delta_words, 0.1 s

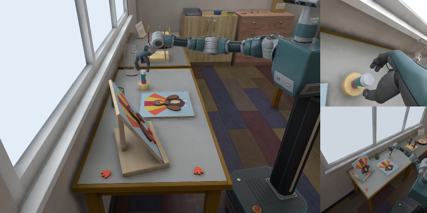R -115 549 1378, 0 100 1, -87 -1 50, 52, tips 15 12 124, 24 79 125, 7 79 125, -10 41 62, -22 40 56. Base. Camera 685, -1 51 86, 100 1 0

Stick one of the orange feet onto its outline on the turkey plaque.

R left 1 up 13 tipaway 0t500501500i500501500m500501500r500500503l501500502 B500500500
